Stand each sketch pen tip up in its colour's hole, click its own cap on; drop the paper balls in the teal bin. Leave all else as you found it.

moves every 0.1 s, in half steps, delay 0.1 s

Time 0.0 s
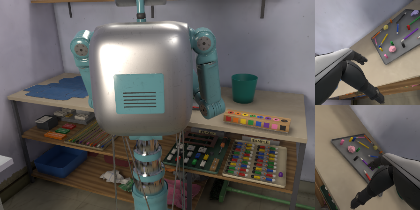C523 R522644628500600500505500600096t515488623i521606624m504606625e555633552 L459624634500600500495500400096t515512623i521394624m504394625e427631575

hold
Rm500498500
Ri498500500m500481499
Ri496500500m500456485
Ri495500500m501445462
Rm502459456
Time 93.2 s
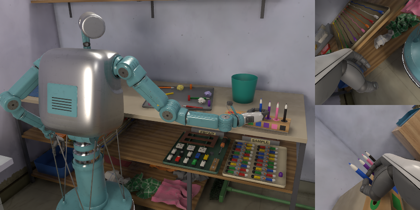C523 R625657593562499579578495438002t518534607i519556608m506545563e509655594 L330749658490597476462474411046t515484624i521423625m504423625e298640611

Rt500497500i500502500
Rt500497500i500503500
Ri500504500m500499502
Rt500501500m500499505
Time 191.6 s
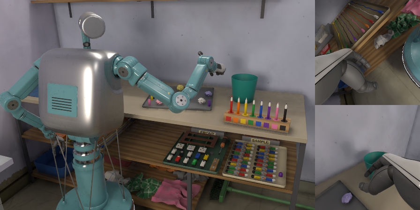C523 R579632677489572568598496520014t515526624i515567625m506544574e523637591 L330749658490597476462474411046t515484624i521423625m504423625e298640611

R482502566475474494500
R480504565475476494500
R478502566475476492500
R475504568476474490500
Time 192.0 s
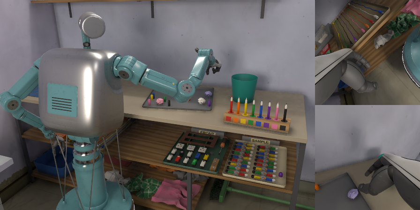C523 R576633688483583552593497536016t515525624i515568625m506544574e528630600 L330749658490597476462474411046t515484624i521423625m504423625e298640611

R475504568475474487500
R473504569475474485500
R468506570478474484500
R466508569478474484500
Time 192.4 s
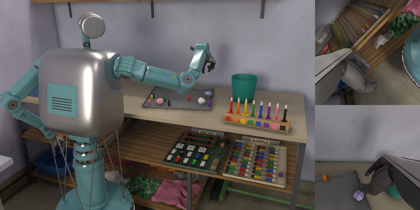C523 R571635702482593532584498554016t515525624i515568625m506544574e529625616 L330749658490597476462474411046t515484624i521423625m504423625e298640611

R467508567478474484500
R466510569479474482500
R464514568481476481500
R461518567482476479500
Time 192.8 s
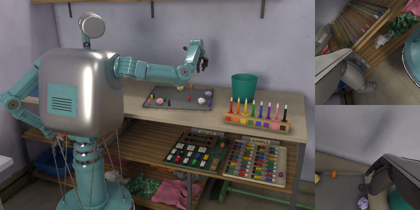C523 R564637716489599512572499569016t515525624i515568625m506544574e525620632 L330749658490597476462474411046t515484624i521423625m504423625e298640611

R461524567482474479500
R461530567484474480500
R463542561486474478500
R466554552487474477500
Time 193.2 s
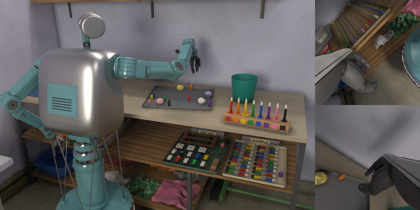C523 R555643732506600497555500583016t515525624i515568625m506544574e516616649 L330749658490597476462474411046t515484624i521423625m504423625e298640611

R475560538488478479500
R484560524491482482500
R492554512494486487500
R496544505496492492500
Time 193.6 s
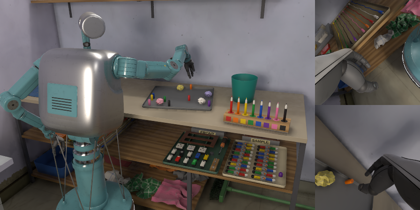C523 R551654739520598491543500590016t515525624i515568625m506544574e511618653 L330749658490597476462474411046t515484624i521423625m504423625e298640611

R499526502
hold
hold
hold
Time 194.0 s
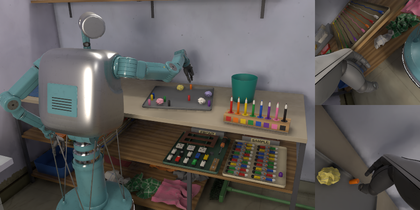C523 R551660739524597490539500592016t515525624i515568625m506544574e510620653 L330749658490597476462474411046t515484624i521423625m504423625e298640611

R499516497
R499532497
R501538498
R500534500t500503500i500497500
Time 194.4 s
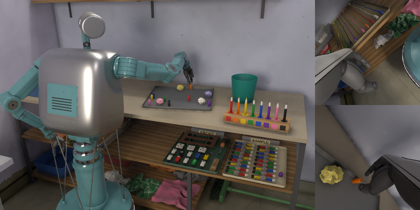C523 R551666739523597490540500592016t515525624i515568625m506544574e509623653 L330749658490597476462474411046t515484624i521423625m504423625e298640611

R500524500t500506500i500495500
R500518500i500495500
R500510500t500505500i500495500
R500506500t500504500i501495500
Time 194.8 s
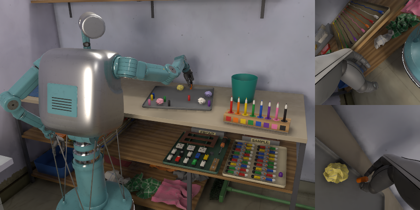C523 R551670739523597490540500592009t515530624i515564626m506543574e509624653 L330749658490597476462474411046t515484624i521423625m504423625e298640611

Rt500504500i501495500
Rt500504500i501495500
Rt500501500i500498500
Rt500504498i500495498m500500499
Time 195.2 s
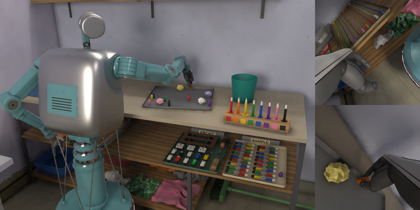C523 R551670739523597490540500592004t515533625i516560626m506544574e508624653 L330749658490597476462474411046t515484624i521423625m504423625e298640611

Rt501508497i501491497m500500497
Rt501511496i502490496
Rm500500497
Rm500500497
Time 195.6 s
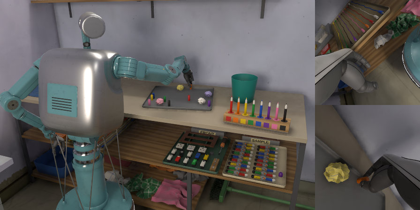C523 R551670739523597490540500592002t516534624i517559625m506544571e508624653 L330749658490597476462474411046t515484624i521423625m504423625e298640611

Ri501490497m500500497
R499500502500498500500m500500497
Re491510503
Rt500509498m500500497e485516506
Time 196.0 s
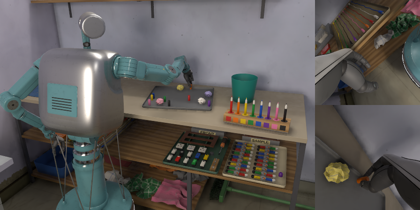C523 R551670739524597490539500592002t516534624i516559625m506544568e508624653 L330749658490597476462474411046t515484624i521423625m504423625e298640611

Re484516505
hold
R501500498t501510497m500500497
hold
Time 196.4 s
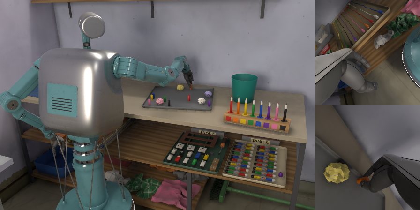C523 R551670739523597490539500592003t515534624i516558625m506544565e506627654 L330749658490597476462474411046t515484624i521423625m504423625e298640611

R500500500
hold
hold
R501476496
R504452487500502500500
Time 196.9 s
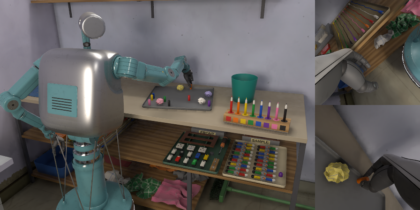C523 R551670739524597490539500592002t515534624i516559625m506544563e506627654 L330749658490597476462474411046t515484624i521423625m504423625e298640611

R515444463
R523450438500504500500
R530458417502504501500e539528435
R533462408502504501500e539528427
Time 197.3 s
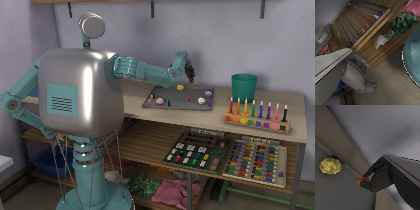C523 R553659732524597490540500591002t515534624i516559625m506544563e512628647 L330749658490597476462474411046t515484624i521423625m504423625e298640611

R537466403500506500500
R537470401500506500500
R536472398500506500500
R536472398500506500500
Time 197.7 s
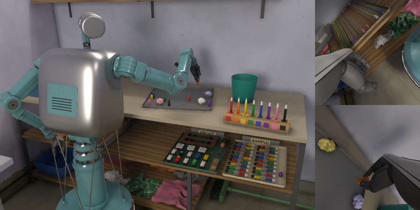C523 R561652711524597491544498590002t515534624i516559625m506544563e520633631 L330749658490597476462474411046t515484624i521423625m504423625e298640611

R537472401500508500500
R537474401500508500500
R536474400502506501500
R537474401502506501500
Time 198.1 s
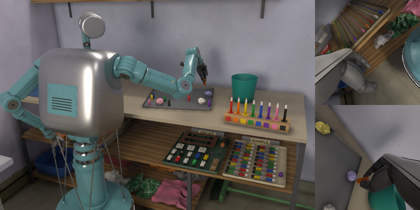C523 R569645687524597490548497587002t515534624i516559625m506544563e527632608 L330749658490597476462475411046t515484624i521423625m504423625e298640611

R537474401500506500500
R535474402500506500500
R534476406500506500500
R532478411500506500500
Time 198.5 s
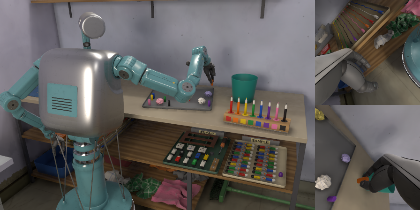C523 R576640668524597491552496586002t515534624i516559625m506544563e528630594 L330749658490597476462475411046t515484624i521423625m504423625e298640611

R531478413500506500500
R534476412500506500500
R536476406500506500500
R535476402500506500500
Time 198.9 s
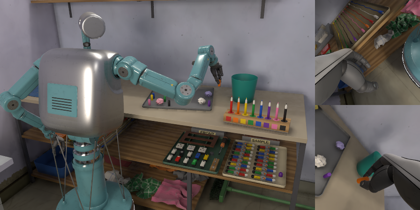C523 R583635648523597491555495583002t515534624i516559625m506544563e526629584 L330749658490597476462475411046t515484624i521423625m504423625e298640611

R536478398500508500500
R536478398500508500500
R537480401500506500500
R536484405500506500500
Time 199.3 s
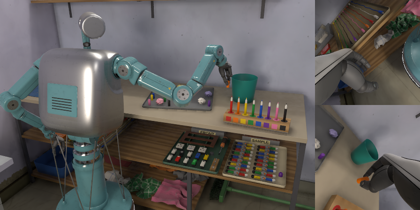C523 R591629624523597491559494580002t515534624i516559625m506544563e524630578 L330749658490597476462475411046t515484624i521423625m504423625e298640611

R531492413
R526504429498504499500
R518520453
R508530477
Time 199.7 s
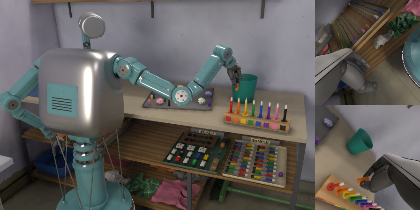C523 R597628608523597491561493579002t515534624i516559625m506544563e523629576 L330749658490597476462475411046t515484624i521423625m504423625e298640611

R503522492t502510497m500501500
hold
hold
hold
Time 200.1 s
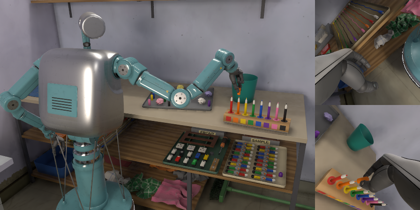C523 R598632605523597490562494579003t516534624i516559625m506545563e522632575 L330749658490597476462474411046t515484624i521423625m504423625e298640611

R504506501497502501500
R508512503495502503500
R505516504
R501518503
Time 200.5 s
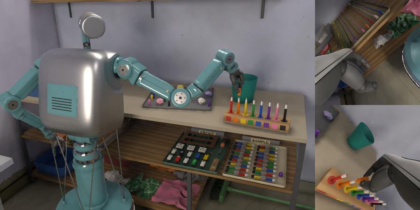C523 R599634605522597488562496578003t516534624i516559625m506545563e522631575 L330749658490597476462474411046t515484624i521423625m504423625e298640611

R500520500
R500522500t501507498i501493498
R500522500t500502499i500497499
R500520500t500499500i500501500
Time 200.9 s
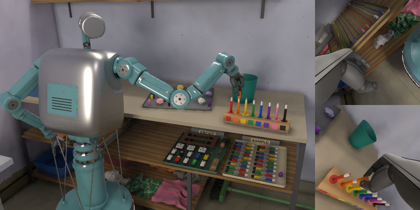C523 R599638606521597487562496578003t516534624i516559625m506545563e521633575 L330749658490597476462474411046t515484624i521423625m504423625e298640611

R500516500t500499500i500501500
R500510500t500498500i500502500
Rt500498500i500502500
R500502500t500496500i500505500m500500502
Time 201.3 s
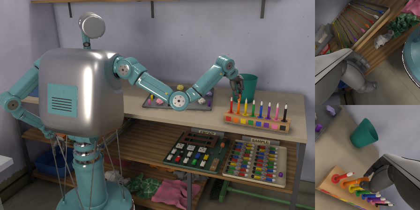C523 R599641606522597487562496578006t516532624i516561626m506545563e520635576 L330749658490597476462474411046t515484624i521423625m504423625e298640611

Rm500501504
Ri499503500m500500505
Rt499499500m500498507
Rm500499506
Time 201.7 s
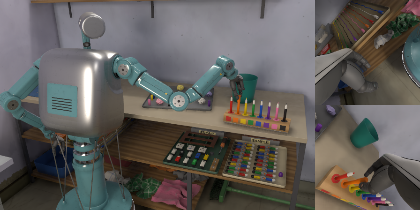C523 R599642606522597487562496578012t516528624i516565626m507545567e520635576 L330749658490597476462474411046t515484624i521423625m504423625e298640611

R500496500t500498500i500502500m500499504
R499476502500498500500t500497500i500503500m500500502
R497454508500496500500t500497500m500500502
R489444532498486499500
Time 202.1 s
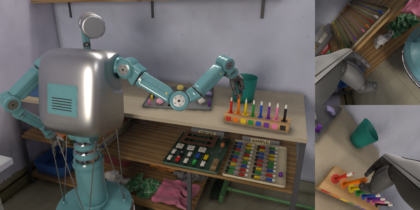C523 R599640606522597487562496578014t515527624i515567626m507543573e521634576 L330749658490597476462474411046t515484624i521423625m504423625e298640611

R482450559497476497500
R476470578496468494500
R473488588497466495500
R471500587497464495500
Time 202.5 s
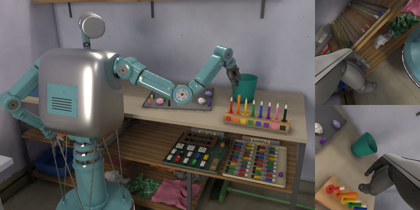C523 R596630617526596489549497587016t515525624i515568626m507544574e524628577 L330749658490597476462474411046t515484624i521423625m504423625e298640611

R468506584497464495500
R463510580499464496500
R460510575499464496500
R459510571499464496500
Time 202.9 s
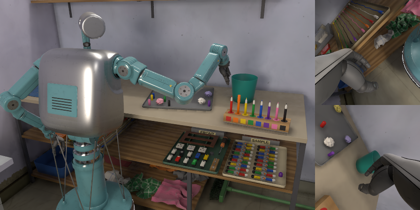C523 R588631638532595495521498598016t515525624i515568626m507544574e526627580 L330749658490597476462474411046t515484624i521423625m504423625e298640611

R456510568500464494500
R453510564500464494500
R450510561500462494500
R447510558502464494500
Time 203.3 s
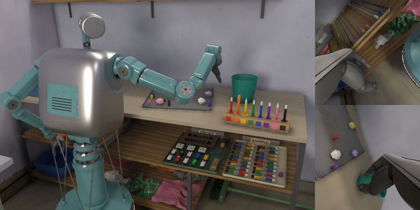C523 R580633651537593502497499600016t515525624i515568626m507544574e527627582 L330749658490597476462474411046t515484624i521423625m504423625e298640611

R443512557501464496500
R442512554501464496500
R440512552502464494500
R439516549502464494500
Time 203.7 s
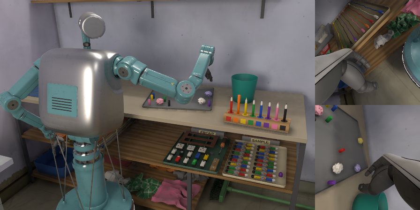C523 R568635664538591513470499596016t515525624i515568626m507544574e527627585 L330749658490597476462474411046t515484624i521423625m504423625e298640611

R437520549504464495500
R435526550504464495500
R435534548504464495500e491528527
R439546543504464495500
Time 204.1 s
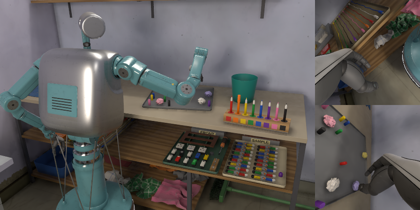C523 R554639675538589524446500584016t515525624i515568626m507544574e527630589 L330749658490597476462474411046t515484624i521423625m504423625e298640611

R448560535503466497500
R465566524503470497500
R478568514503476497500
R489558507503484499500
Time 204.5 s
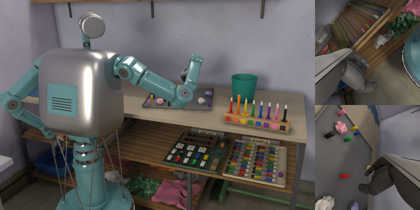C523 R543651683533587535427500568016t515525624i515568626m507544574e524637593 L330749658490597476462474411046t515484624i521423625m504423625e298640611

R497544501500490500500
R500524500
R500508500
hold
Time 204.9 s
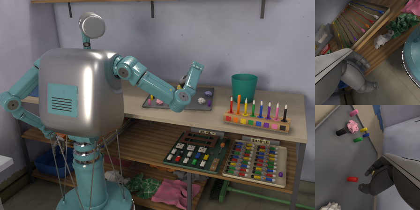C523 R542661684530587539421500562016t515525624i515568626m507544574e521641593 L330749658490597476462474411046t515484624i521423625m504423625e298640611

hold
R502516501503500499500
R504530501
R504534501
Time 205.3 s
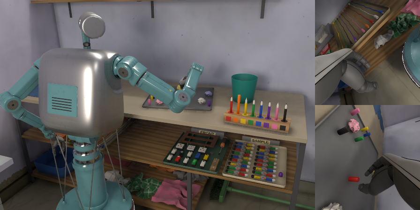C523 R542663684531586540421500562016t515525624i515568626m507544574e521642592 L330749658490597476462474411046t515484624i521423625m504423625e298640611

R502530501t500503500i500496500
R500524500t500505500i500494500
R500518500t500505500i500494500
R500512500t500504500i500494500
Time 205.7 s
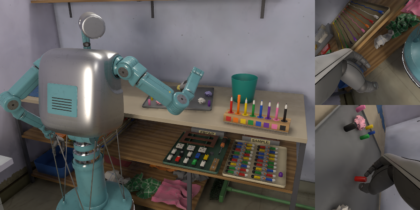C523 R542669684531586540421500562011t515528624i515564626m507544574e519644592 L330749658490597476462474411046t515484624i521423625m504423625e298640611

Rt500504500i501494500
R500502500t500504500i501494500
Rt500504500i501493500
Rt500502499i500496498
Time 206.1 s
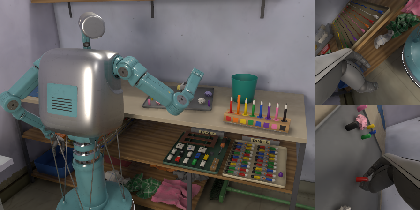C523 R542670684531586540421500562005t515532625i516559626m507544574e518645592 L330749658490597476462474411046t515484624i521423625m504423625e298640611

Rt501506498i501493497m500500498
Rt501511497i502490496m500500497
Rt501511497m500500497
Rt501511497i501490497m500500497
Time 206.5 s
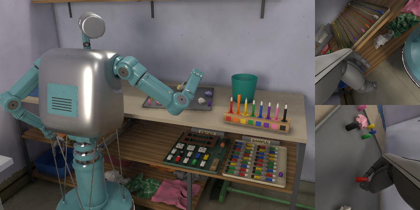C523 R542670684531586540421500562003t515532624i516557626m507544572e518645592 L330749658490597476462474411046t515484624i521423625m504423625e298640611

Rm500500497
R501496498m500500497
R503476499m500500497
R506452496500504500500
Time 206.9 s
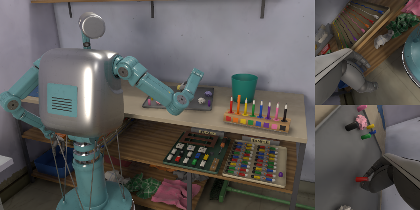C523 R542669684531586540421500562003t515533624i516557626m507544568e518645592 L330749658490597476462474411046t515484624i521423625m504423625e298640611

R523436482500512500500m500500497
R543434466500520500500
R560440455500526500500m500500497
R570450448500528500500e507478473
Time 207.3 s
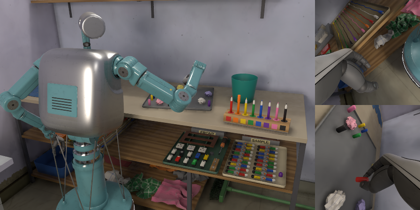C523 R549656679535586536428500570003t515533624i516557626m507544565e522639589 L330749658490597476462475411046t515484624i521423625m504423625e298640611

R575458441500530500500e503484473
R574460436500534500500m500501499
R571462433500534500500
R570464431500534500500
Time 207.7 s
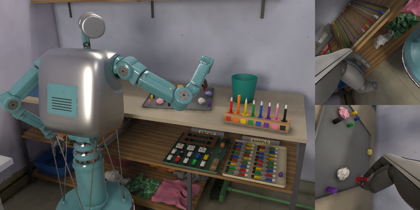C523 R565647666542586528447499585003t515533624i516557626m507545563e523635583 L330749658490597476462475411046t515484624i521423625m504423625e298640611

R565464425498536499500
R558464420498536499500
R551464418500536500500
R545464416500536500500
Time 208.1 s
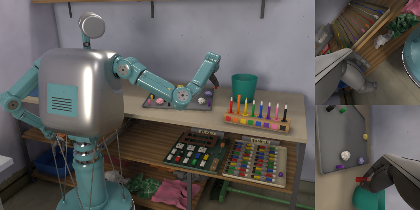C523 R579639648548586516470499595004t515533624i516557626m507545563e522633578 L330749658490597476462475411046t515484624i521423625m504423625e298640611

R538464412498534499500
R531464407498532499500
R527468406498532499500
R522472408498530499500
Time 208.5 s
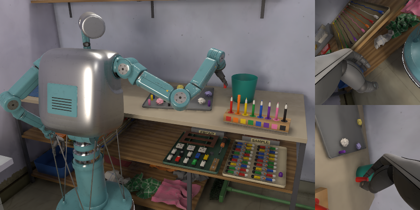C523 R587631628550586503495499600004t515533624i516557626m507545563e521632574 L330749658490597476462475411046t515484624i521423625m504423625e298640611

R517484417498524499500
R513498430500520500500
R508518456500514500500
R504530480498508499500
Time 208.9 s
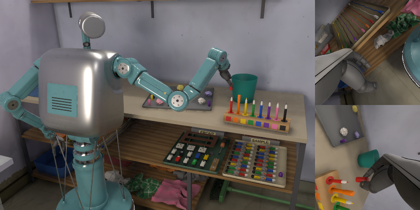C523 R590629611550587495512499599004t515533624i516557626m507545563e519633571 L330749658490597476462475411046t515484624i521423625m504423625e298640611

R502522494
hold
hold
R502506501503500499500
